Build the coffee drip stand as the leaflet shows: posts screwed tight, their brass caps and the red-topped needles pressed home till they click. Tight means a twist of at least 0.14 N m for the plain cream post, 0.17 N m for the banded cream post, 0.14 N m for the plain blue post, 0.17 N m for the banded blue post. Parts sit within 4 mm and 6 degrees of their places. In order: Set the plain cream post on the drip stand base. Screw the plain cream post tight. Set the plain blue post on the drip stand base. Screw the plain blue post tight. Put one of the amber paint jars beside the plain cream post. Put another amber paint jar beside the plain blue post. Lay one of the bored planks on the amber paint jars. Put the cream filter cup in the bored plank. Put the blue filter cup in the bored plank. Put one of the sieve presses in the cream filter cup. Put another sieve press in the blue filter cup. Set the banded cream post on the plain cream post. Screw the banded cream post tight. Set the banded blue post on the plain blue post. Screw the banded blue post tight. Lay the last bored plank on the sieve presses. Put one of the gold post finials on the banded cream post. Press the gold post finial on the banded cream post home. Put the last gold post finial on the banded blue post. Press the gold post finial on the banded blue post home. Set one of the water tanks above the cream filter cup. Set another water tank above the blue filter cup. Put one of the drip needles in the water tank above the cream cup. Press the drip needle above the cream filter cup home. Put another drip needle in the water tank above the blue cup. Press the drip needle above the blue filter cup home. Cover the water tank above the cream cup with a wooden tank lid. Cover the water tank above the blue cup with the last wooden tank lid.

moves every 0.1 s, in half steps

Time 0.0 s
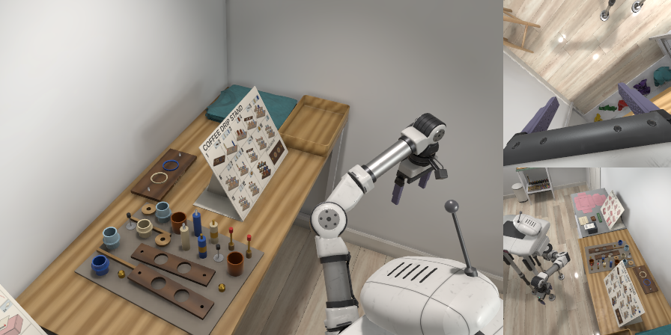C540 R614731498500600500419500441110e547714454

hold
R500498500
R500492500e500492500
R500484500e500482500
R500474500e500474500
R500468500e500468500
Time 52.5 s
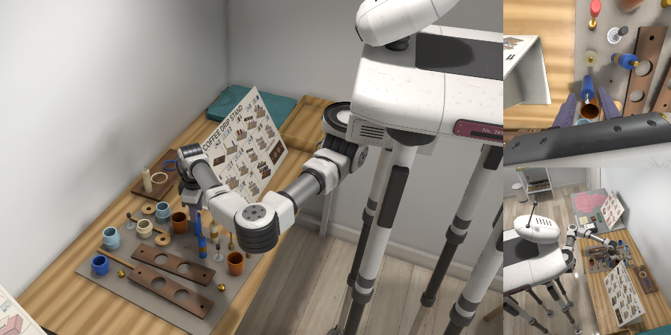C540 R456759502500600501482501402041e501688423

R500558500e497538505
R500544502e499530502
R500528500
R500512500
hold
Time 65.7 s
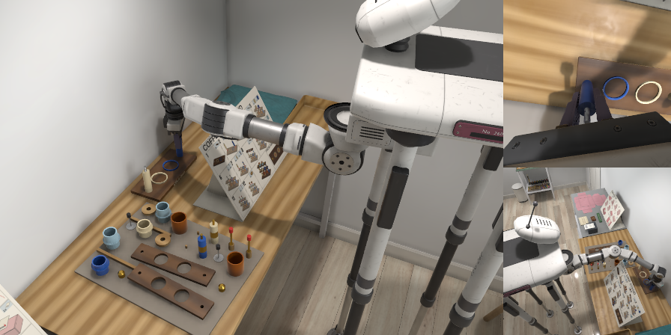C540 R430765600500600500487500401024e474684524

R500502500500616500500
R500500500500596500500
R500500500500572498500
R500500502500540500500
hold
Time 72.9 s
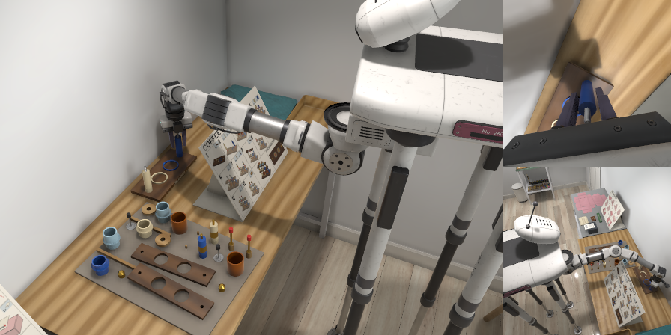C540 R430765600500600501593500537033e475679526

hold
hold
hold
R500500500500500500467
hold
hold
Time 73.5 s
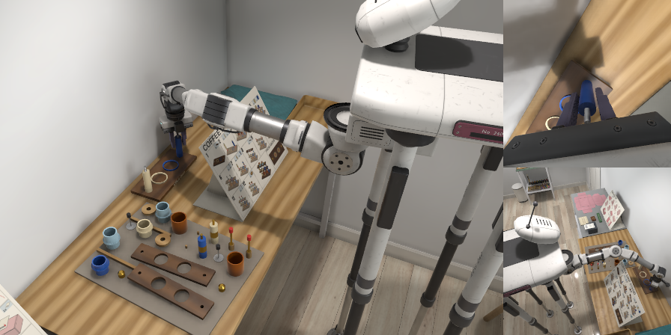C540 R430765600500600501590500543025e475679526

hold
hold
hold
R500500500500512500500
R500502500500534500500
R500502500500564500500
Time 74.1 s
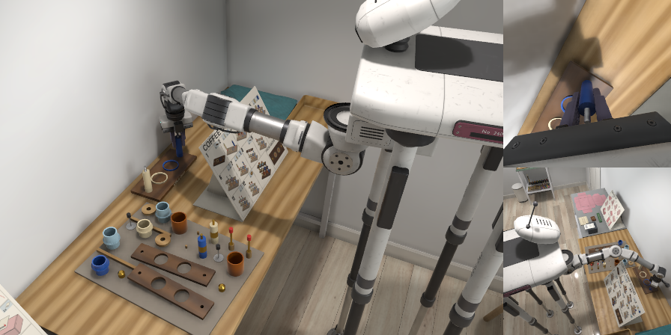C540 R430765600500600501592500538024e475679526

R500502500500594500500
R500502500500612500500e499506496
R500502500500618500500
R500502500500618500500
R500502500500618500500
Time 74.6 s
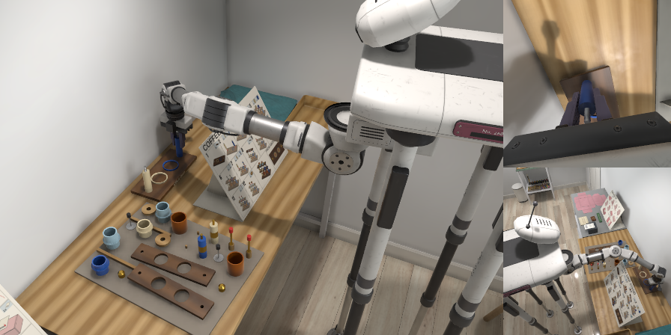C540 R430765600500600500584500446024e475681525

R500502500502618500500
R500502500502618500500
R500502500500618500500
R500502500500620500500
R500502500502620500500
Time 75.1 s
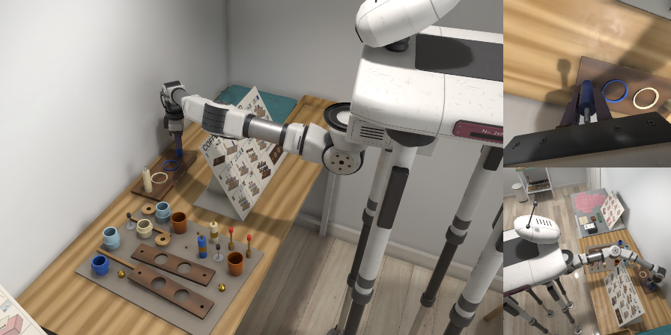C540 R430765600500600500497500400024e474684524

R500502500502618500500
R500502500500606498500
R500500502500584498500
R500500502502554500510
R500500500500526500509e502496501
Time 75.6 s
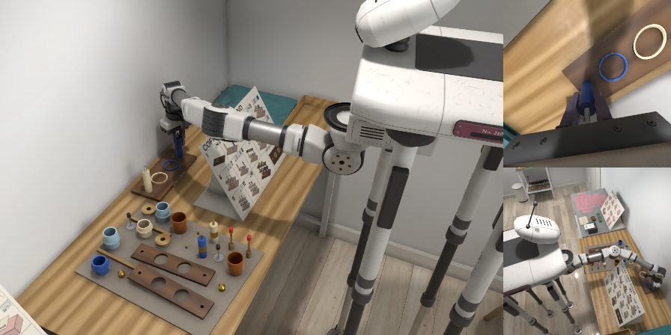C540 R430765600500600500426500433024e474686523

hold
hold
hold
hold
R500500500500488500500
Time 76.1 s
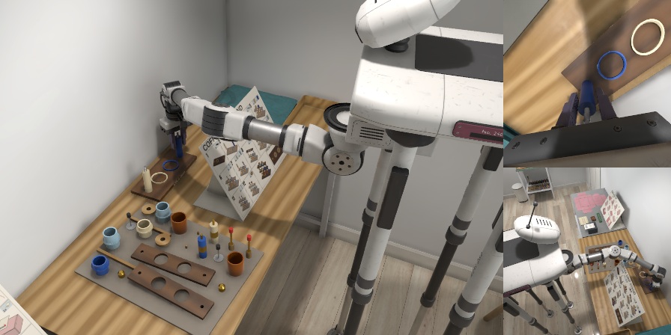C540 R430765600500600500424500435033e474685524

R500500502500466500500
R500500500500436500500
R500500500500408500500
R500500500500390500500
R500500502500382500500
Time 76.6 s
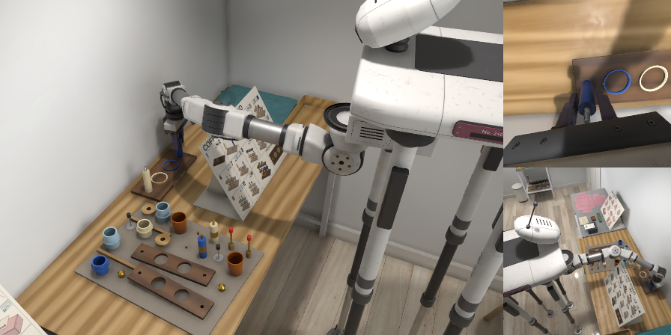C540 R430765600500600500473500404033e474684524

R500500500500380500500
R500500498500380500500e501486506
R500500498500382500500
R500498500500382500500
R500500500500382500500
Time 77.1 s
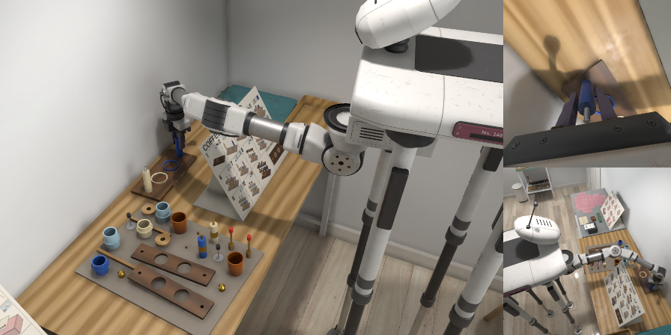C540 R430765600500600500576500435033e475682525

R500500500500382500500
R500500500500382500500
R500500500500382500500
R500500502500394500500
R500500500500416500500
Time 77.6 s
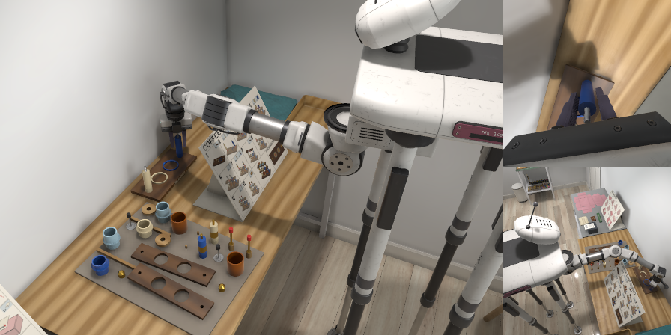C540 R430765600500600501598500520033e475680526

R500500500500444500467
hold
hold
R500500500500500500500
hold
hold
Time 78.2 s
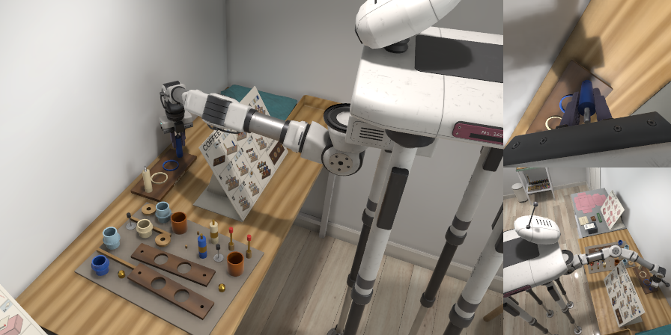C540 R430765600500600501590500543024e475679526

R500500500500512500500
R500502500500534500500e501496506
R500502500500564500500
R500502500500594500500
R500502500500612500500
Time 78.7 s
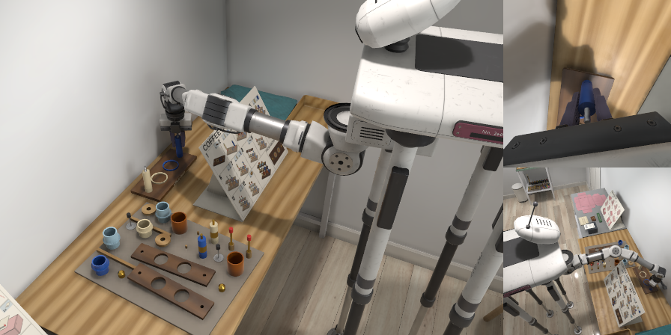C540 R430765600500600500600500504024e475679526

R500502500500618500500
R500502500500618500500
R500502500500618500500
R500502500500618500500
R500502500502618500500
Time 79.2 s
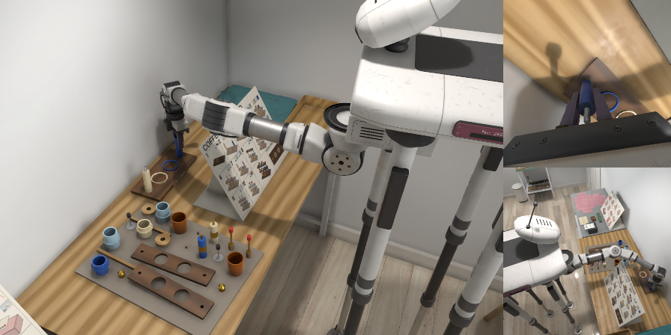C540 R430765600500600500547500412024e475682525

R500502500502620500500
R500502500500620500500
R500502500500618500500
R500502500502618500500
R500502500502606500500
